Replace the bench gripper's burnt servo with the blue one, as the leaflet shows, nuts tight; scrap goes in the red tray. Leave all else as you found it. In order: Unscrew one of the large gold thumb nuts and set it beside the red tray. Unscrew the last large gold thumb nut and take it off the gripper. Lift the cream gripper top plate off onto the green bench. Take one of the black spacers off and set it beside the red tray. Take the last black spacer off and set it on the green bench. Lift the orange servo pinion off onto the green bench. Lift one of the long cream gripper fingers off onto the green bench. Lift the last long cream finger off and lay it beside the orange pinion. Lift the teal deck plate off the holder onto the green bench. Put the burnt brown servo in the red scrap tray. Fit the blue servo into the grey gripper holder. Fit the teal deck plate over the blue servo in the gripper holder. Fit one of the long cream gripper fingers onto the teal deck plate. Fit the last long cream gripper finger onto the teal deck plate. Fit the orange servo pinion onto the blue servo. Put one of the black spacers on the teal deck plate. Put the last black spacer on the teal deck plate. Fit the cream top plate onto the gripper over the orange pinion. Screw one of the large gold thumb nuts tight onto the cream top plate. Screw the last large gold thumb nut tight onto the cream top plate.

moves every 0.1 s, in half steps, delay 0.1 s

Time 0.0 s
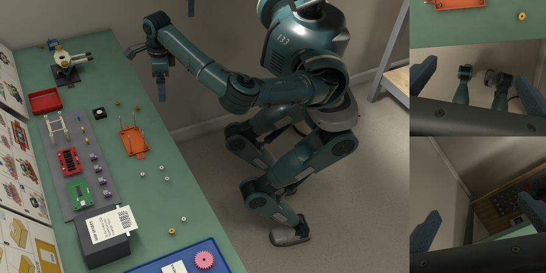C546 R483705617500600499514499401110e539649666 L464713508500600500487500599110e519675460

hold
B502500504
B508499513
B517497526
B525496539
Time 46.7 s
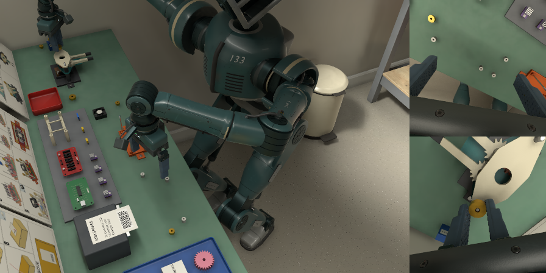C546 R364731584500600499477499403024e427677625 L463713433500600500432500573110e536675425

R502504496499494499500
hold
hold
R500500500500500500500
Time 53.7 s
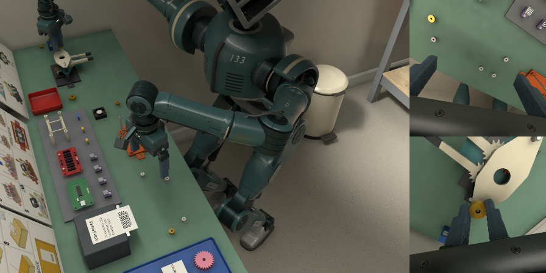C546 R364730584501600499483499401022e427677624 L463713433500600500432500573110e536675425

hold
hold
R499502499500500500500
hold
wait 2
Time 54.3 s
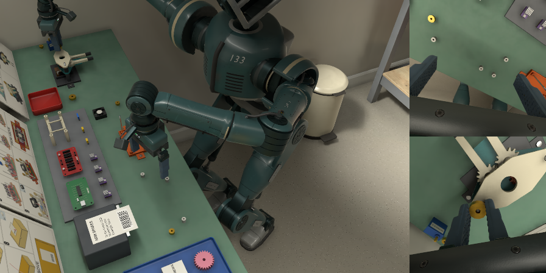C546 R364730584502600499500499400022e427677624 L463713433500600500432500573110e536675425

R500500500500500500500
hold
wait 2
R500500500500500500510
R500500500500500500509
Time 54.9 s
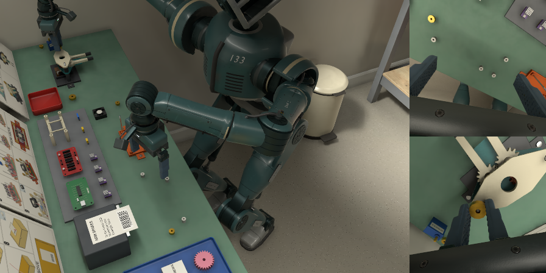C546 R364730584502600499500499400022e427677624 L463713433500600500432500573110e536675425

hold
hold
R500500500500502500500
R499502499500536500500
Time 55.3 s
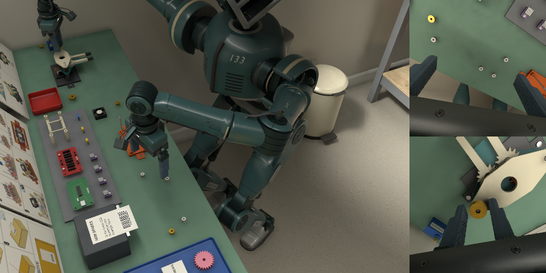C546 R364730584502600499500499400031e427677625 L463713433500600500432500573110e536675425

R497502497500582503500
R499502499501606501500
R500500500500612500500
R500500500500612500500
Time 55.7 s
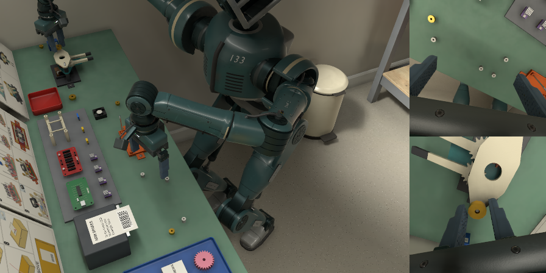C546 R364731584501600499451499413031e427676624 L463713433500600500432500573110e536675425

R500500500500612500500
R500500500501612501500
R500500500501612501500e503490497
R500498500500614500500
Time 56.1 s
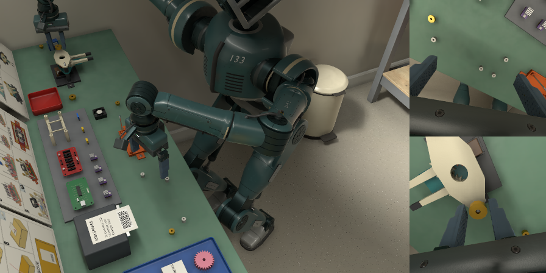C546 R364731584501600499400501490031e427672623 L463713433500600500432500573110e536675425

R500500500500612500500
R500500500500612500500
R500500500501612501500
R499500501501612501500
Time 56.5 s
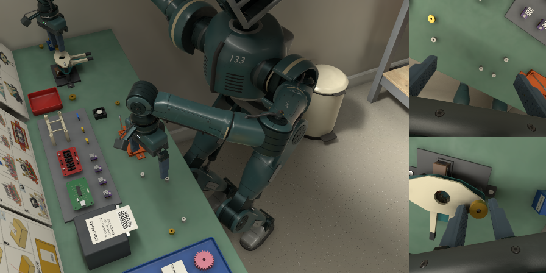C546 R364731584501600498428502569031e428669621 L463713433500600500432500573110e536675425

R500500500500612500500
R500498500500614500500
R500498500501612501500
R501500501501612501500
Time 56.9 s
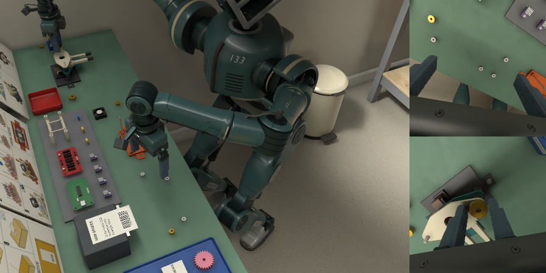C546 R364731584501600498505502600031e429663618 L463713433500600500432500573110e536675425

R501500501500612500500
R499500501500614500500
R499500501500614500500
R500498500500612500500
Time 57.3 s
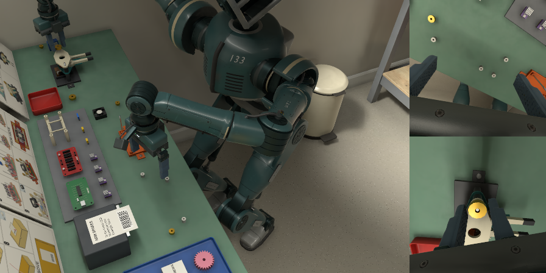C546 R364731584501600498579500561031e430658614 L463713433500600500432500573110e536675425

R500498500501610501481
R499500499501578501500
R500500500500532500500
hold
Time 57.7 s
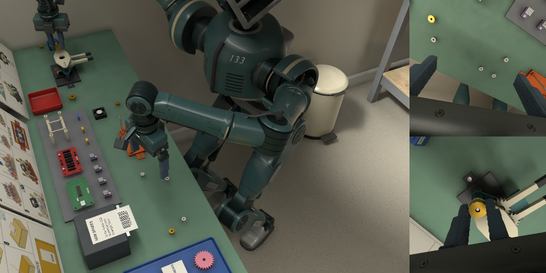C546 R364731584501600499600499502023e430652608 L463713433500600500432500573110e536675425

hold
R500500500500468500500
R500502500499422499500
R500502500499398499500
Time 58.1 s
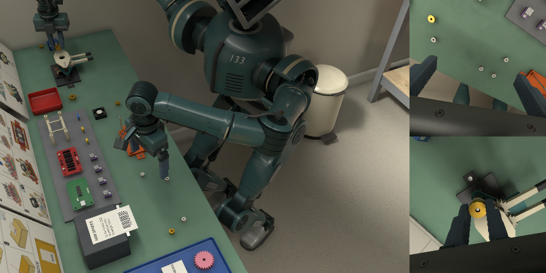C546 R364731584501600499600499509022e430653609 L463713433500600500432500573110e536675425

R500502500499392499500
R500502500500392500500
R501502499500392500500
R501502499499392499500
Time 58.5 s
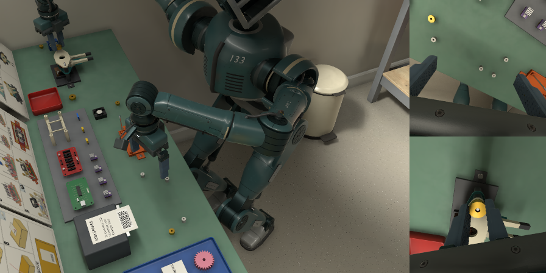C546 R364731584501600498555501584022e430658615 L463713433500600500432500573110e536675425

R501502499499392499500
R501502499500392500500
R501502499499392499500
R501502499500390497500
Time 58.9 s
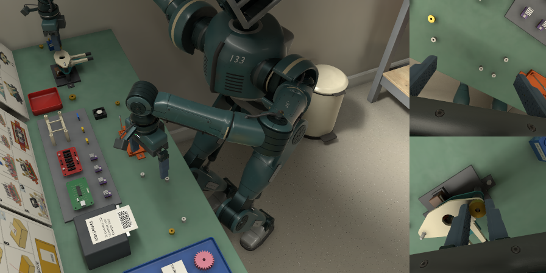C546 R364730584500600498476502597022e429664619 L463713433500600500432500573110e536675425

R501502499500390500500
R501502499499390499500
R501502499499392499500
R501502499499392499500
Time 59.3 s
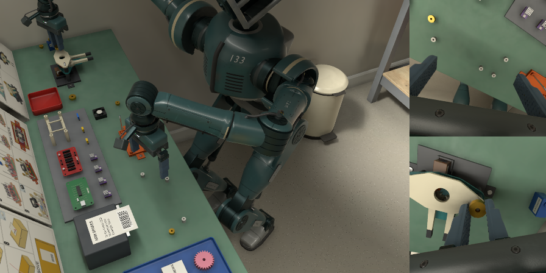C546 R364730584501600499418501556022e428669622 L463713433500600500432500573110e536675425

R501502499499392499500
R501502499499390499500
R501502499499390499500
R501502499499390499500
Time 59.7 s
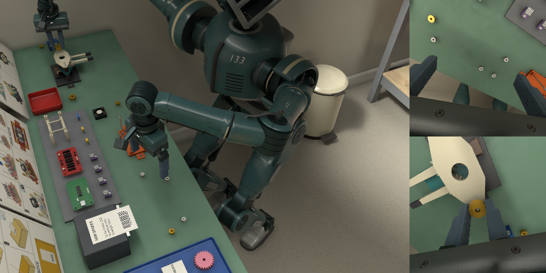C546 R364730584501600498403500478022e427673623 L463713433500600500432500573110e536675425

R500502497499392499500
R500502497500390500500
R501502499500394500500
R501498499499424499500
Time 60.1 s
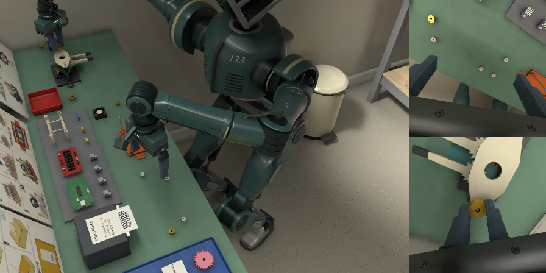C546 R364730584500600499460499409022e427676624 L463713433500600500432500573110e536675425

R501494499499468499500
R500492497500494500500
hold
R501496499
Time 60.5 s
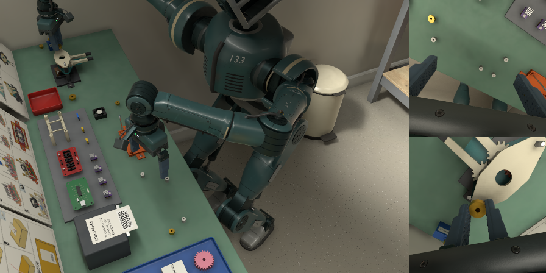C546 R364730584501600499483499401022e427676624 L463713433500600500432500573110e536675425

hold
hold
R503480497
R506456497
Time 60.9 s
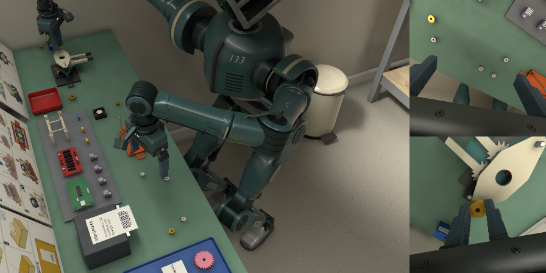C546 R364729584501600499483499401022e427676624 L463713433500600500432500573110e536675425

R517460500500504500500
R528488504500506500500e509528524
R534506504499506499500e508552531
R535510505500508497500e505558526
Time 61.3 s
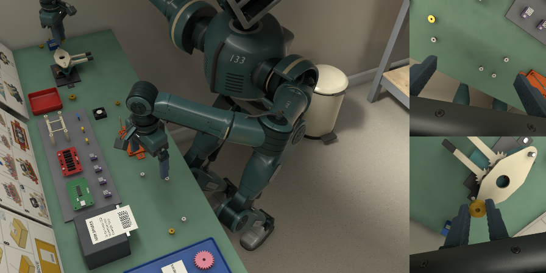C546 R368723584501600498480498402023e429677627 L463713433500600500432500573110e536675425

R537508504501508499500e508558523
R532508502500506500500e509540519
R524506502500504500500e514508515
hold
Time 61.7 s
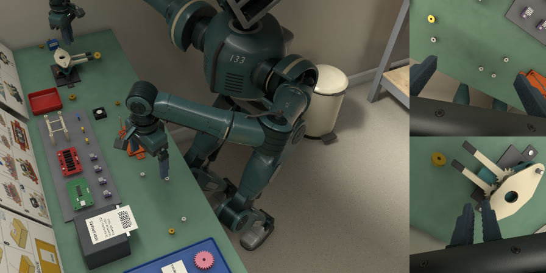C546 R375725584501600498476498403012e430689632 L463713433500600500432500573110e536675425

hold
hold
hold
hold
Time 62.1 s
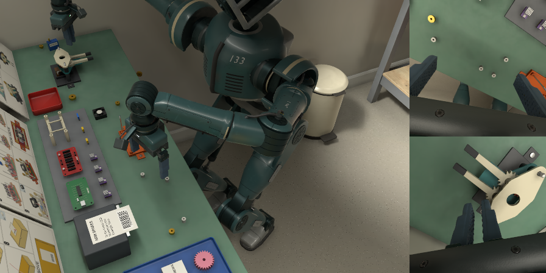C546 R376725585501600498475499403012e431688633 L463713433500600500432500573110e536675425

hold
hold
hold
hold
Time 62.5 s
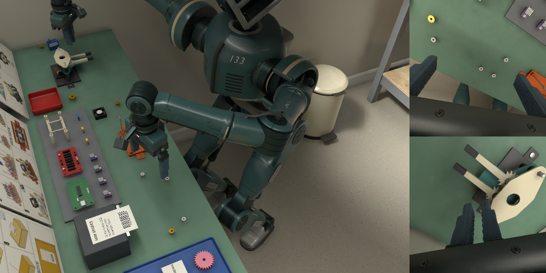C546 R376725585501600498475499403012e431688633 L463713433500600500432500573110e536675425

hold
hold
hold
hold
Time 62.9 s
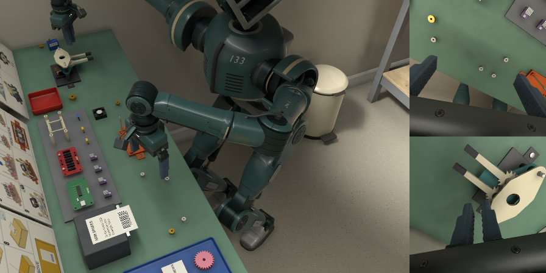C546 R376725585501600498475499403012e431688633 L463713433500600500432500573110e536675425

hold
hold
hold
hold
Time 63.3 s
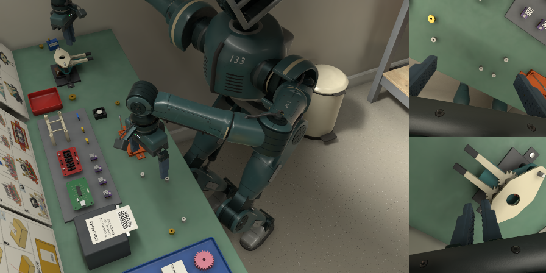C546 R376725585501600498475499403012e431688633 L463713433500600500432500573110e536675425

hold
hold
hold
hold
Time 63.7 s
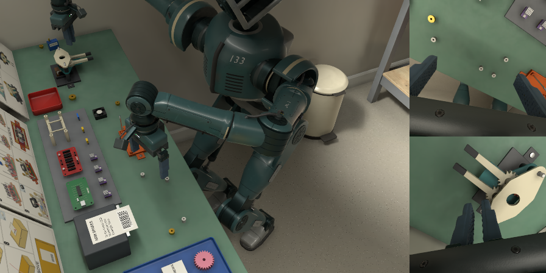C546 R376725585501600498475499403012e431688633 L463713433500600500432500573110e536675425

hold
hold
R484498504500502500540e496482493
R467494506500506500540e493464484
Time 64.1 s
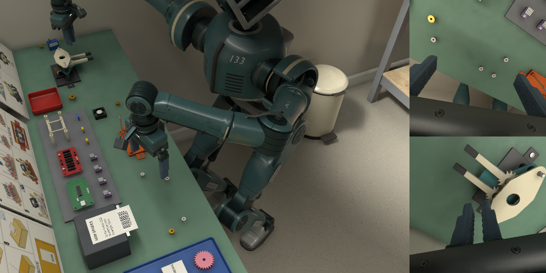C546 R376725585501600498475498403012e431688633 L463713433500600500432500573110e536675425

R456490509500508500540e488458476
R449488510501508501540
R443488513501510501537 L500500500
R440488513501510501500
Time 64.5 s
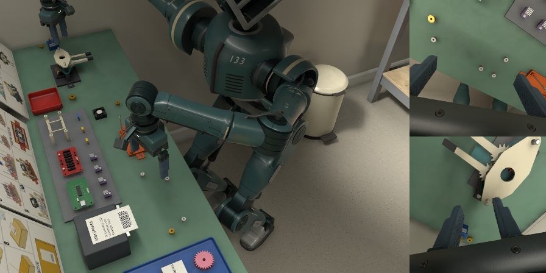C546 R366723587501600499469499405046e429679628 L463713433500600500432500573110e536675425

R439488511501510501500
R440488513500510500500
R446488513500510500500
R454490510500508503500
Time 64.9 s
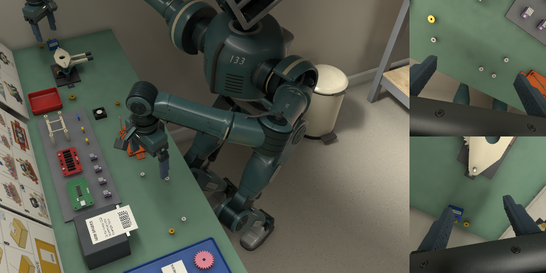C546 R353720590502600499461500408070e423671616 L463713433500600500432500573110e536675425

R469494505500506503500
hold
hold
hold
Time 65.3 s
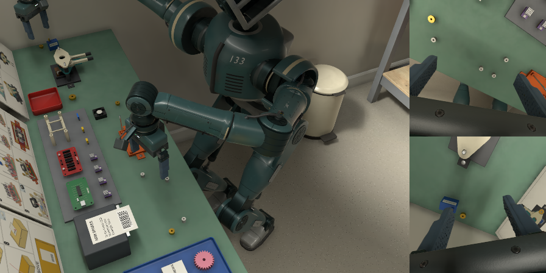C546 R347719591501600498458499409070e420670608 L463713433500600500432500573110e536675425

R503478497500504500500
R507462493500508500492
R522472482501518501500
R533494474501528501500
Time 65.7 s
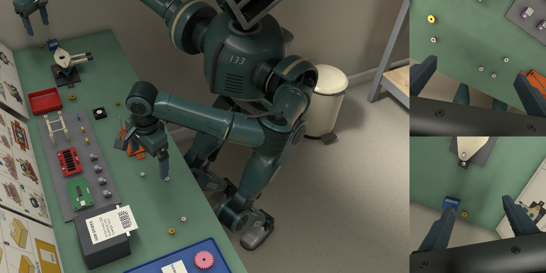C546 R349714590500600499454499411064e420668608 L463713433500600500432500573110e536675425

R536506471500534500500
R536508471499534499500
R536510471499532499500
R538510470500534500500
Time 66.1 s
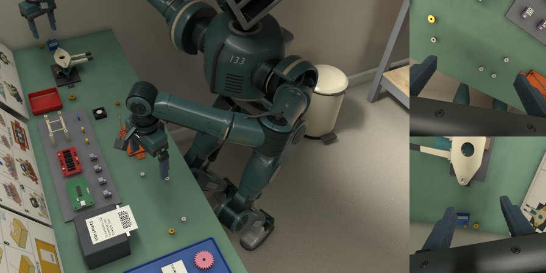C546 R357715583500600499434499425062e424666613 L463713433500600500432500573110e536675425

R536510468500534500500
R536510468500534500500
R538520470500534500500
R535532473499530499500
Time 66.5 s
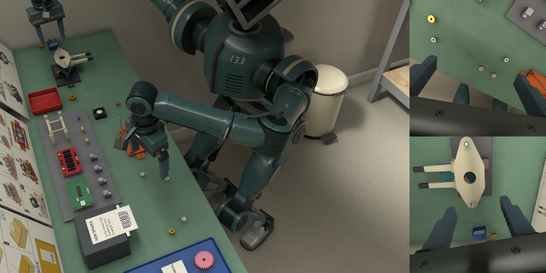C546 R365718576500600500417500445062e427665617 L463713433500600500432500573110e536675425

R523546481499522499500
R512552489500512500500
R506542494
R501526499
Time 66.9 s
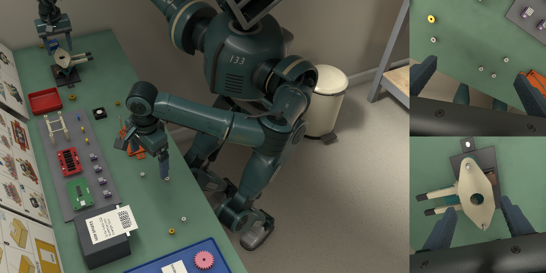C546 R369726573500600500410500457062e427667619 L463713433500600500432500573110e536675425

hold
hold
R500500500
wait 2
R500508500497500500500
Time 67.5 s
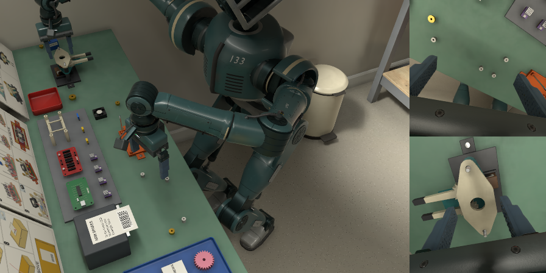C546 R369730573501600500410500457062e427669620 L463713433500600500432500573110e536675425

R500514500
R500516500
R503514500499500501500
hold
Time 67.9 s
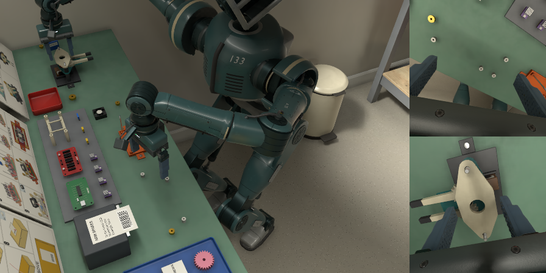C546 R369732573500600498410500457062e427670620 L463713433500600500432500573110e536675425

R500502500
hold
R499500499500502500483
hold
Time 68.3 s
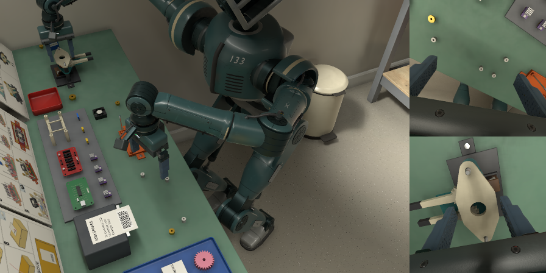C546 R369733572500600498410499457062e427671621 L463713433500600500432500573110e536675425

hold
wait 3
R501500501500498500490
hold
hold
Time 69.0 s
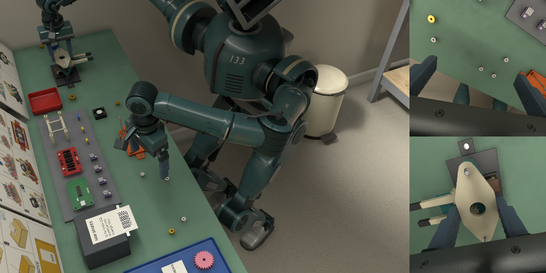C546 R369733572500600497409499458051e427671621 L463713433500600500432500573110e536675425

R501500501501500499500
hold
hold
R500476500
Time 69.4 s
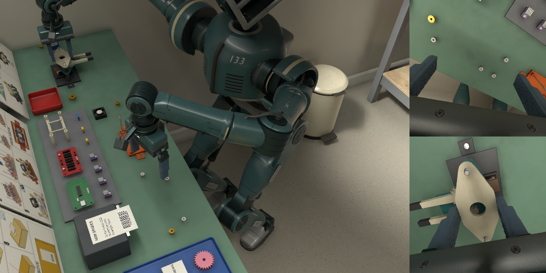C546 R369733572500600498409499458051e427671621 L463713433500600500432500573110e536675425

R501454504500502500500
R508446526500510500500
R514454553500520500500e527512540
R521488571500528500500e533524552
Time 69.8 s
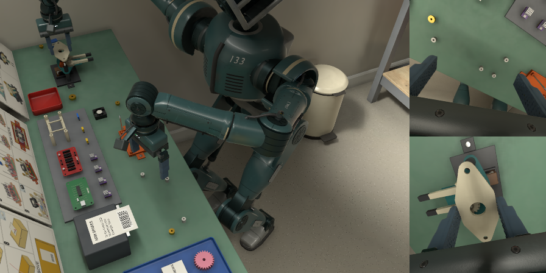C546 R370725575500600498408499460051e429669622 L463713433500600500432500573110e536675425

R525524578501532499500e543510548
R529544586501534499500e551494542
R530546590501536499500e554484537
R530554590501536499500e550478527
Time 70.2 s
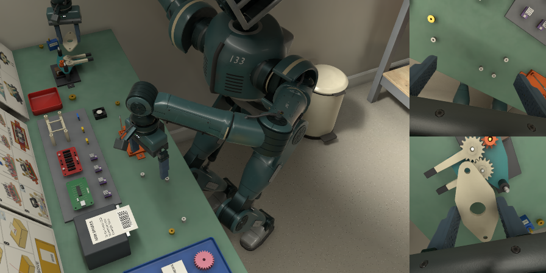C546 R374727589500600498402499479052e438671633 L463713433500600500432500573110e536675425

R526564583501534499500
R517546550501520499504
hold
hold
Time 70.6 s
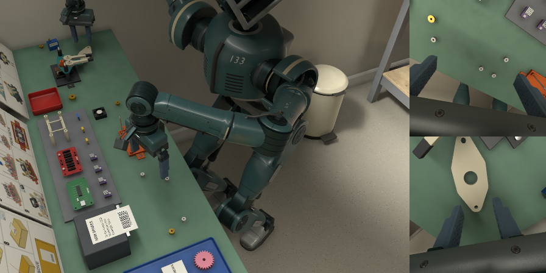C546 R380740607500600498400500505045e447668637 L463713433500600500432500573110e536675425

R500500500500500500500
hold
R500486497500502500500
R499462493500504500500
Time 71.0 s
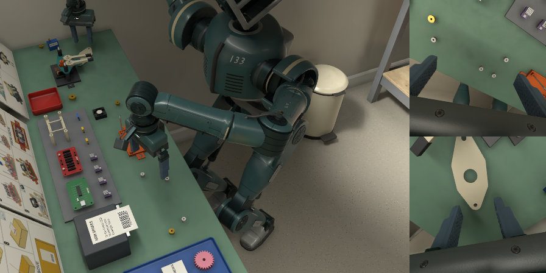C546 R380740607500600498400500505045e447667638 L463713433500600500432500573110e536675425

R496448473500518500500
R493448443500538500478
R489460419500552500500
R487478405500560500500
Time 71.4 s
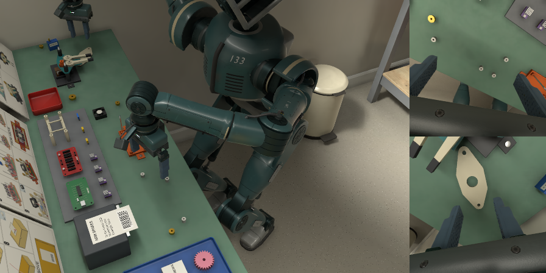C546 R379730601500600498402501520040e446665635 L463713433500600500432500573110e536675425

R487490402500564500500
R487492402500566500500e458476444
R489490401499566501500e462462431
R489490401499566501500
